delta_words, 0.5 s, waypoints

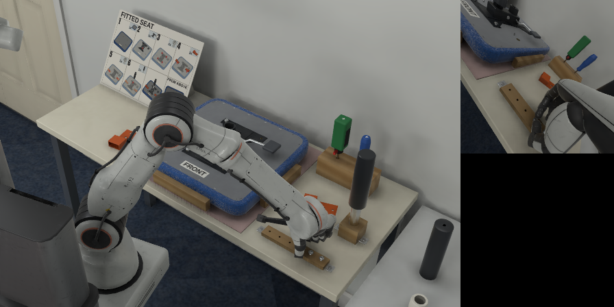R 208 1281 1131, 1 100 -1, 31 0 95, 0, tips 25 52 154, 27 79 156, 9 61 101, -14 57 90, -30 56 81. Base. Camera 1298, 0 64 77, 100 0 0

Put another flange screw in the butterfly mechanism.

R left 1 up 19t500503499i500498500m500501492r500501493l500502494 B500500500
